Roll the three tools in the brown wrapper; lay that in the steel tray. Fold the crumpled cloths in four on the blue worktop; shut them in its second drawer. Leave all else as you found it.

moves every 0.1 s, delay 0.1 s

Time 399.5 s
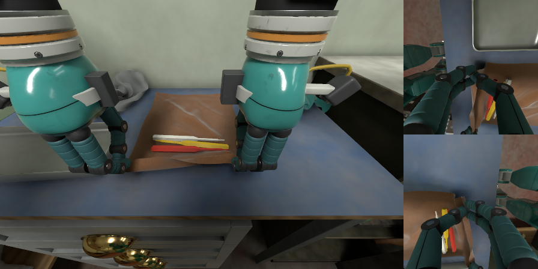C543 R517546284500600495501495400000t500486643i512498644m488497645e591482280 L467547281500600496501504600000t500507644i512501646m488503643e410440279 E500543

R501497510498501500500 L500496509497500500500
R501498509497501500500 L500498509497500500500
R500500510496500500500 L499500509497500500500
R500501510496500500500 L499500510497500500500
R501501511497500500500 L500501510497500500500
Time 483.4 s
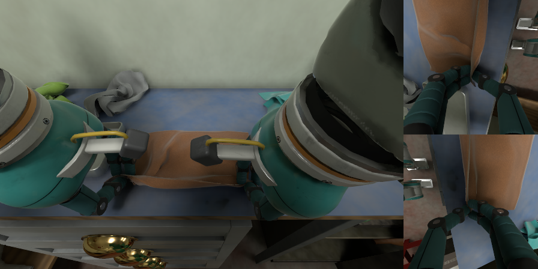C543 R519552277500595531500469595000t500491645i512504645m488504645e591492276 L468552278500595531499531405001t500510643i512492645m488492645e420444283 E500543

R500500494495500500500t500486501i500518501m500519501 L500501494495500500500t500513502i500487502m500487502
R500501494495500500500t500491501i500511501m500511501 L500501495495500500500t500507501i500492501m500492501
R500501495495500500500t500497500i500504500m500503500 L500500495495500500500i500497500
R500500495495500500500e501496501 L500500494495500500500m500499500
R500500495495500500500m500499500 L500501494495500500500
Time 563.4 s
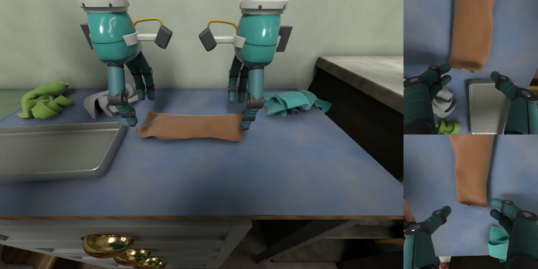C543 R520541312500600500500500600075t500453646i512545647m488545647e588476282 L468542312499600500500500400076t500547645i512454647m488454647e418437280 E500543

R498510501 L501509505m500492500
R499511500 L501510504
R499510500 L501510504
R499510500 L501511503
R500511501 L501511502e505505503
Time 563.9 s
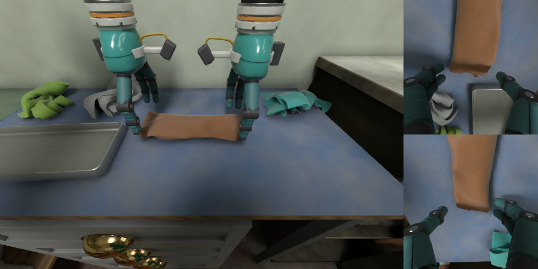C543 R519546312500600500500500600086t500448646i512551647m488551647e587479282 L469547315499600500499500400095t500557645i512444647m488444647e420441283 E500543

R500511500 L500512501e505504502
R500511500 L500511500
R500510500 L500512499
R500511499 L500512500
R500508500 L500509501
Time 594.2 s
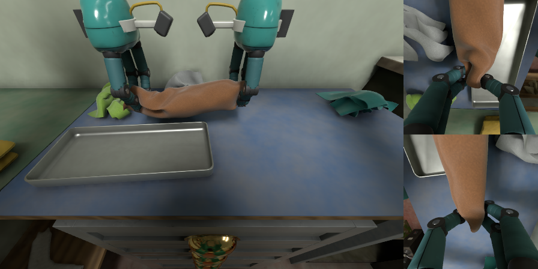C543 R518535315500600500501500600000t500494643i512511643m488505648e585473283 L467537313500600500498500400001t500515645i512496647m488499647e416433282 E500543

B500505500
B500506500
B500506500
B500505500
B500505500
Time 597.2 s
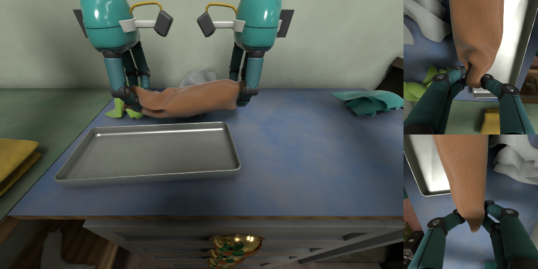C543 R521534310500600500499500600000t500494643i512511643m488505648e589472280 L470535308500600500500500400001t500515645i512496647m488499647e419431276 E500543

B500504500
B500505500
B500505500
B500505500
B500505501
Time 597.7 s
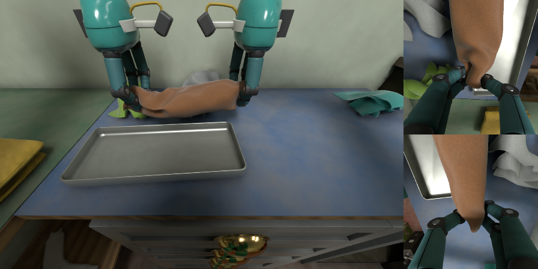C543 R521534310500600500499500600000t500494643i512511643m488505648e589472280 L470535308500600500500500400001t500515645i512496647m488499647e419431276 E500543

B500505500
B500505500
B500505500
B500505500
B500505500
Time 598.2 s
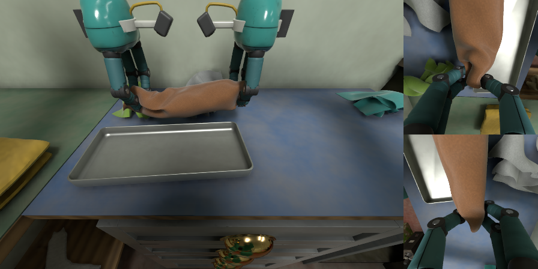C543 R520531317500600500499500600000t500494643i512511643m488505648e588469286 L470532314500600500500500400001t500515645i512496647m488499647e419429282 E500543

B500505500
B500504500
B500503500
B500502500
B500502500
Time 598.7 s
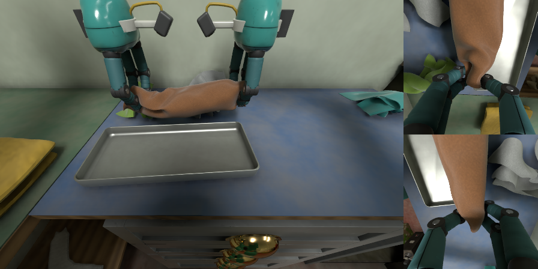C543 R520534312500600500500500600000t500494643i512511643m488505648e588472281 L469535310500600500499500400001t500515645i512496647m488499647e418432278 E500543

hold
B500501500
hold
hold
hold
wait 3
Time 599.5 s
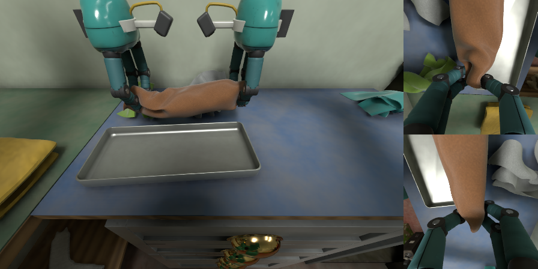C543 R520534312500600500500500600000t500494643i512511643m488505648e588472281 L470535310500600500499500400001t500515645i512496647m488499647e419432278 E500543

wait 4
R499500497 L498500496
R497501493 L497501492
R494501487500499500500 L494501487500499500500
R492502483 L492502484
R492502482500499500500 L492502482500499500500
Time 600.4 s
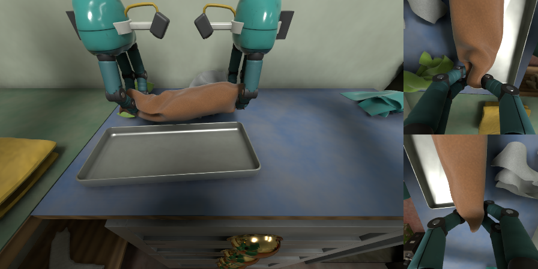C543 R518535308500600500499500600000t500494643i512511643m488505648e588472281 L468536305500600500500500400001t500515645i512496647m488499647e416430277 E500543

R492502482 L492501482500499500500
R492502482499499500500 L492501481499498500500
R493502482 L492502482
R494502486500499500500 L494502486e497494496
R496501491 L496501490
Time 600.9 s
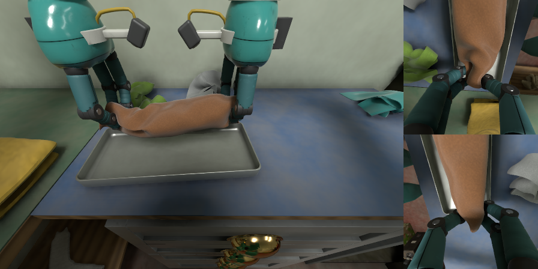C543 R514536299500600500498500600000t500494643i512511643m488505648e586474281 L463537296500600500502500400001t500515645i512496647m488499647e412427274 E500543

R498501495
L499500499
L499500500
hold
hold
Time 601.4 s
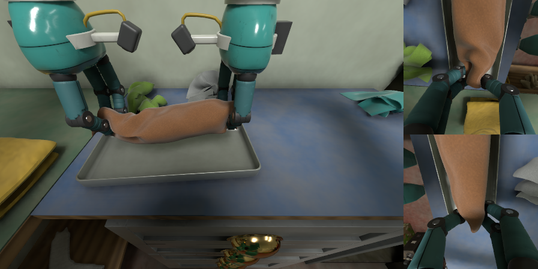C543 R513536297500600500497500600000t500494643i512511643m488505648e586474281 L462537294500600500502500400001t500515645i512496647m488499647e412427274 E500543

hold
hold
hold
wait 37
R500502500 L500502500
R500505500 L500505500
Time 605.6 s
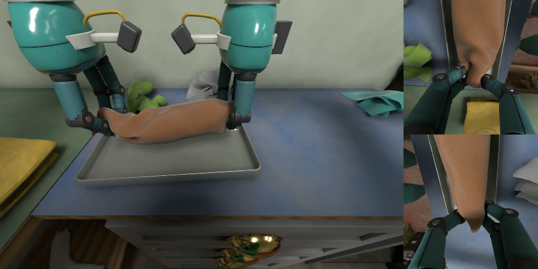C543 R513536297500600500497500600000t500494643i512511643m488505648e586474281 L463537294500600500502500400001t500515645i512496647m488499646e412427274 E500543

R500508499 L500509499
R500511499 L500511499
R500512500 L500512499
R500512500 L500512499
R500512499 L500512499
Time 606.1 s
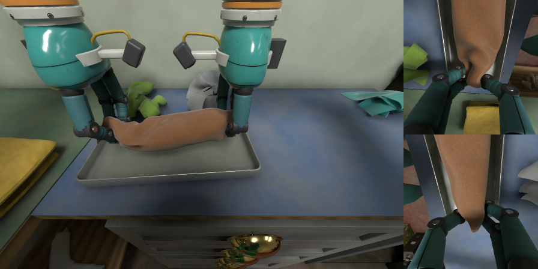C543 R513541297500600500497500600000t500494643i512511643m488505648e586477281 L463542294500600500502500400001t500515645i512496647m488499646e413430275 E500543

R500512499 L500512499e499511504
R500512499 L500512499e497513504
R500511499 L500512500501499500500e497513503
R500509500 L500509500e498509503
R500506500 L500505500e500505502
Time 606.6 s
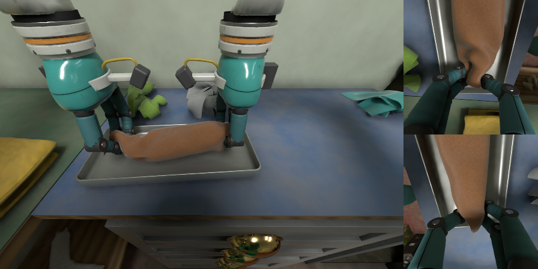C543 R513547296500600500497500600000t500494643i512511643m488505648e585481280 L463548293500600500503500400001t500515645i512496647m488499646e413436278 E500543

L500504499e500503502
hold
hold
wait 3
Rt500513493m500482490 Lt500482492i500514493m500514493
Rt500499499i500506502m500497497 Lt500495497i500499498m500498498
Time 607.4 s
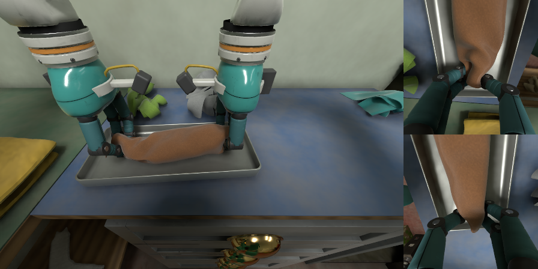C543 R513549296500600500497500600000t500494643i512511643m488505648e585481280 L463550293500600500503500400001t500515645i512496647m488499646e413437278 E500543

Rt500474503i500525504m500525500 Lt500518501i500473501m500474502
Rt500463504i500535503m500541499 Lt500533501i500463501m500460501
Rt500462501i500529501m500538499 Lt500532501i500467501m500465501
Rt500478499m500524498 Li500476498m500473498
R500501500
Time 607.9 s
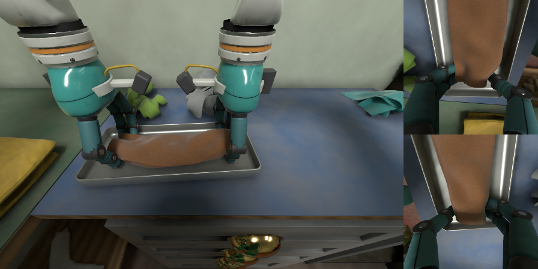C543 R513549296500600500497500600069t500457646i512544647m488541648e585481280 L463550293500600500503500400066t500545646i512462648m488463648e413437278 E500543

Li500493499
Lm500497500
hold
Lm500497500
Li500499500
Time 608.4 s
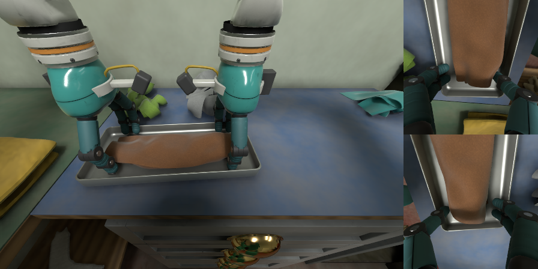C543 R513549296500600500497500600079t500451646i512547647m488547647e585482280 L463550293500600500503500400078t500549645i512453647m488454647e413437278 E500543

L500500500m500496500
Li500498500
Li500499500
L500500500
Lm500496499
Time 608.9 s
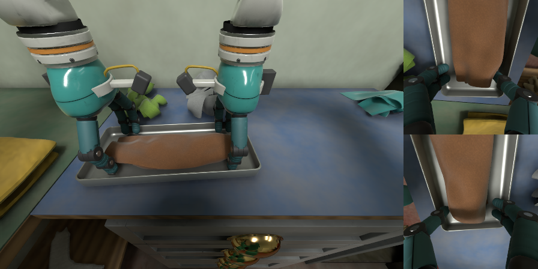C543 R513549296500600500497500600079t500451646i512548647m488547647e585482280 L463550293500600500503500400079t500549645i512452647m488453647e413437278 E500543

L500501499
hold
Lm500496500
hold
L500500500
L500500500
hold
L500500499m500498500
hold
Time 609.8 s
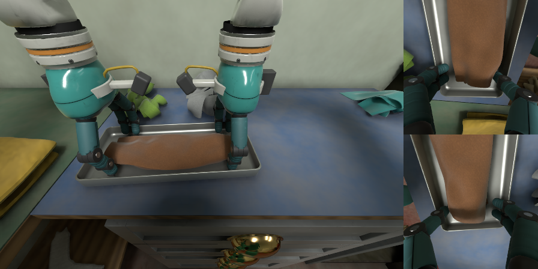C543 R513549296500600500497500600079t500451646i512548647m488547647e585482280 L463550292500600500503500400080t500549645i512452647m488451646e413437278 E500543

R500499499 Lm500499500
R501499499 L499500500m500500501
R501499500 L499499500m500501500
R501499500 L499498500
R501498500 L499498500
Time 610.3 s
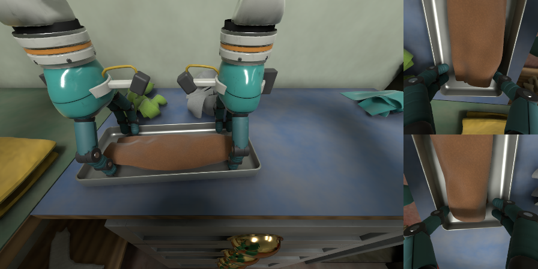C543 R513548296500600500497500600079t500451646i512548647m488547647e586481280 L462549292500600500503500400080t500549645i512452647m488451647e412436278 E500543

R501497500 L499497499m500501500
R501496500 L499497499
R502496501 L499496500
R502496501 L498495501
R501495500 L499495500
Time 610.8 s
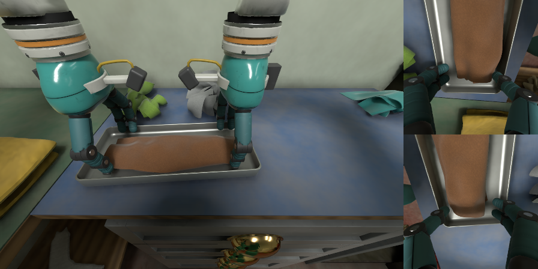C543 R514546296500600500497500600079t500451646i512548647m488547647e587480280 L462547292500600500503500400080t500549645i512452647m488452647e411435277 E500543

R501494500 L499494500
R501493500 L499493500
R501492500 L499492500
R501491500e501491500 L498491500
R501490500 L498490500
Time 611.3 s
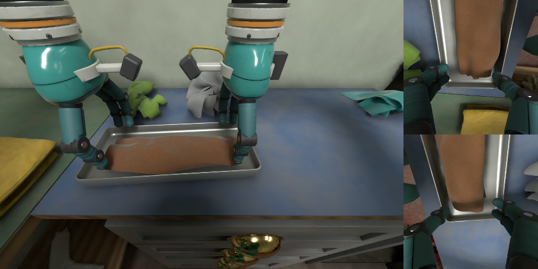C543 R515543296500600500497500600079t500451646i512548647m488547647e587479280 L461544292500600500503500400080t500549645i512452647m488452647e410433276 E500543

R501488500 L499488499
R502488499 L499488499
R501486500 L499486500
R501486501 L499486500
R501488501 L499488500
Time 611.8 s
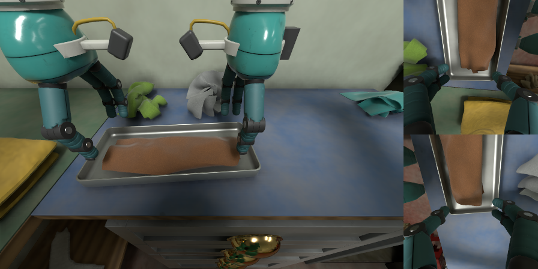C543 R515537296500600500497500600079t500451646i512548647m488547647e588475281 L460537292500600500503500400080t500549645i512452647m488452647e408430273 E500543

R501491500 L499491500
hold
R500498500 L500499500
hold
R500500500
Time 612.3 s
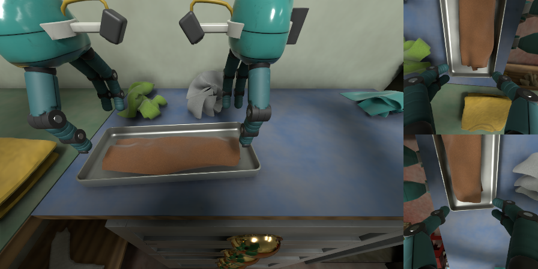C543 R516533296500600500497500600079t500451646i512548647m488547647e589472281 L460534292500600500503500400080t500549645i512452647m488452647e406428271 E500543

L499500501t500496500i500505500m500505500
L498499506500501500500t500489500i500512500m500512500e501498500
L495499512t500489500i500512500m500512500
L492498519500501500500t500491500i500510500m500510500
L490497525500501500500t500496500i500505500m500505500
L488498528500502500500t500499500i500501500m500501500
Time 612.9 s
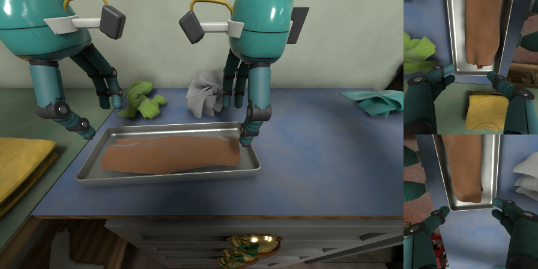C543 R516533296500600500497500600079t500451646i512548647m488547647e589472281 L458534297500600500502500400057t500538645i512464647m488464647e406428271 E500543

L489500527t500494499i500505499m500505499
L490502527500501500500t500499500i500501500m500501500
L490504527t500494499i500505499m500505499e503508505
L490507527t500500501i500499500m500499500
L491509526
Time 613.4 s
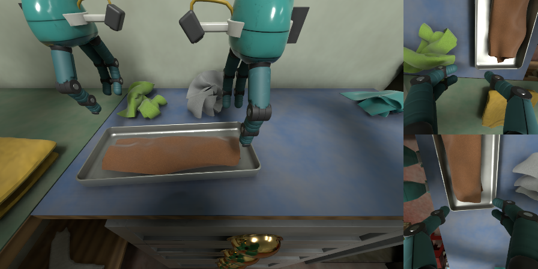C543 R516533296500600500497500600079t500451646i512548647m488547647e589472281 L452534312500600500499500400048t500533645i512468646m488468646e405433273 E500543

L491511526
L492510525t500501500
L493508519
L496505513
L498502507
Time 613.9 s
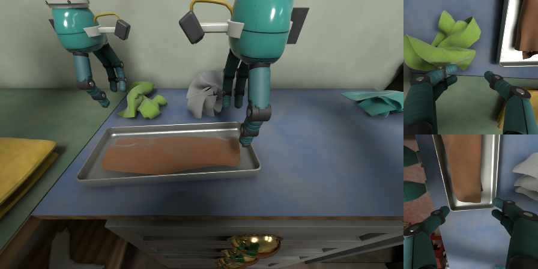C543 R516533296500600500497500600079t500451646i512548647m488547647e589472281 L448540325500600499499499400050t500534646i512467646m488467646e407441277 E500543

hold
hold
Lt500499500
L500502500500499500500t500495500i500504501m500504501
L501505500500497500500
L501509501500494500500t500499500i500501500m500501500
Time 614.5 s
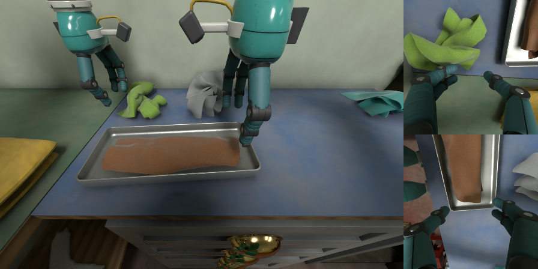C543 R516533296500600500497500600079t500451646i512548647m488547647e589472281 L448541326500600500501500400044t500531646i512470647m488469647e407442277 E500543

L502511501500493500500t500494499i500504499m500504499
L502512501500492500500t500499500i500502500m500502500
L502512501500492500500m500502500e507503504
L501512501500492500500
L501511501500492500500
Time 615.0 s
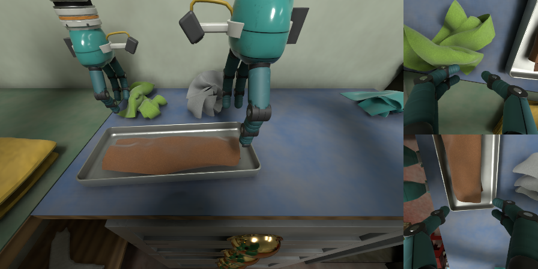C543 R516533296500600500497500600079t500451646i512548647m488547647e589473281 L449547327500600500516500401040t500529646i512472647m488472647e410445279 E500543

L501511501
L501511500
L500509500
L500506500
L500503500
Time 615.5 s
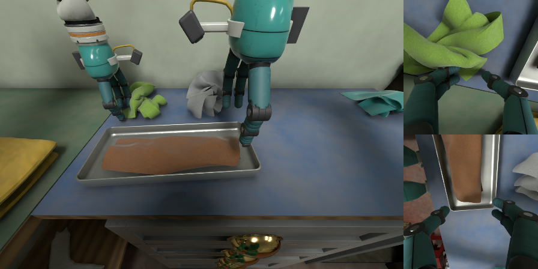C543 R516533296500600500497500600079t500451646i512548647m488547647e589472281 L449552327500600500520500402040t500529646i512472647m488472647e411448280 E500543

hold
L500501500
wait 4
Lt500491500i500509500m500509500
Lt500487500i500512500m500512500
Lt500494500i500506500m500505500
Lt500494498i500506499m500505499
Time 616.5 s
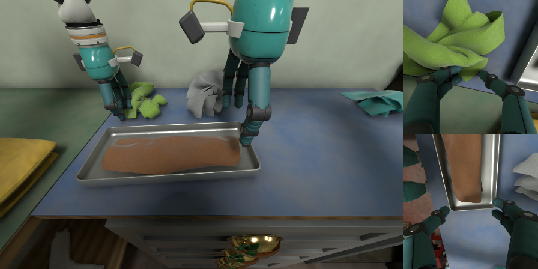C543 R516533296500600500497500600079t500451646i512548647m488547647e589472281 L449552327500600500520500402023t500520646i512479647m488480647e411448281 E500543

Lt500487495i500512496m500511497
Lt500481492i500517494m500516495
Lt500501502i500501501m500501501
Lt500503502i500498501m500499501
Lt500510505i500493503m500494503
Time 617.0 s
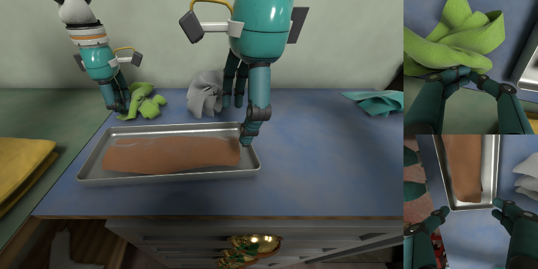C543 R516533296500600500497500600079t500451646i512548647m488547647e589472281 L449553327500600500520500402000t500506641i512492644m488491644e411448281 E500543

Lt500505502
Li500498501m500497501
hold
hold
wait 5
L500500499501500500500t500509500i500491500m500492500
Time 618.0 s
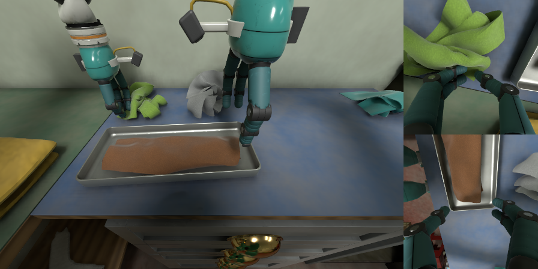C543 R516533296500600500497500600079t500451646i512548647m488547647e589472281 L449553327500600500520500402013t500516645i512486646m488485647e411448281 E500543

L501500498t500515500i500485500m500486500
L501500497502500500500
L500500497t500507500
L500500497501500500500
L501500498501499500500
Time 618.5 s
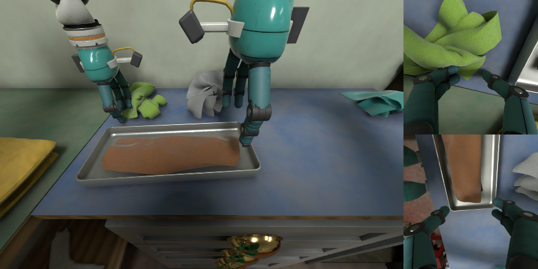C543 R516533296500600500497500600079t500451646i512548647m488547647e589472281 L449552326500600502520502402042t500530646i512471646m488471647e411447280 E500543

L501499497502500500500
L501499497
L501499498501500500500
L501500498501500500500
hold
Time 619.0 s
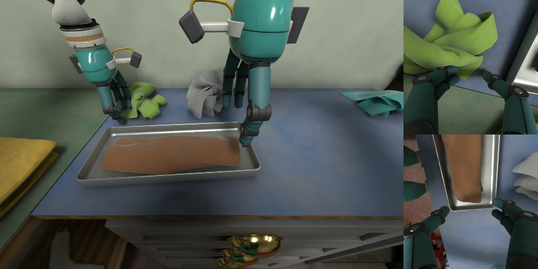C543 R516533296500600500497500600079t500451646i512548647m488547647e589472281 L450552324500600505520505402042t500530646i512471646m488471647e410445279 E500543

L500500499
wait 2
L500501500
L501502500
L501503500
L501503500
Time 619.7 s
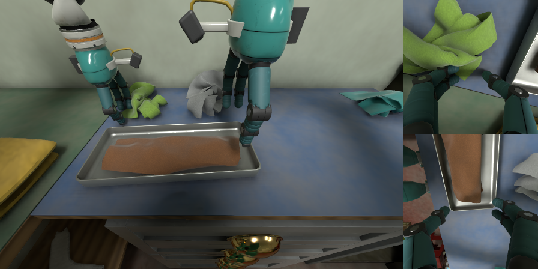C543 R516533296500600500497500600079t500451646i512548647m488547647e589472281 L450553324500600505520505402042t500530646i512471646m488471647e411446280 E500543

hold
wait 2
Lt500496500i500504500m500505500
Lt500488500i500511500m500512500
L500502501i500511500m500512500
Lt500489500i500510500m500506500
